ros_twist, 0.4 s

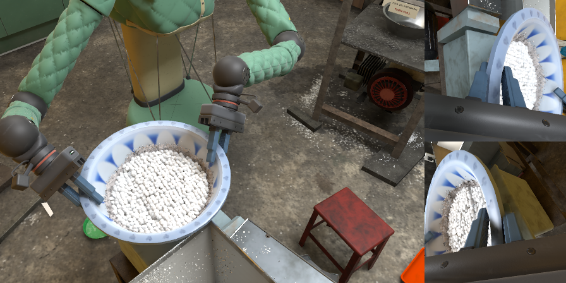R 704 -731 815, 74 27 -62, -23 -76 -60, 21. L 790 -450 820, 45 -64 -62, -25 -76 60, 20. Camera 1216 -848 1496, -51 46 -73, 67 74 0

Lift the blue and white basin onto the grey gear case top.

right_twist: {linear: {x: -0.003, y: -0.016, z: -0.039}, angular: {x: 0.00, y: 0.00, z: 0.00}}
right_gripper: {position: 0.000}
left_twist: {linear: {x: -0.003, y: -0.015, z: -0.041}, angular: {x: 0.00, y: 0.00, z: 0.00}}
left_gripper: {position: 0.000}
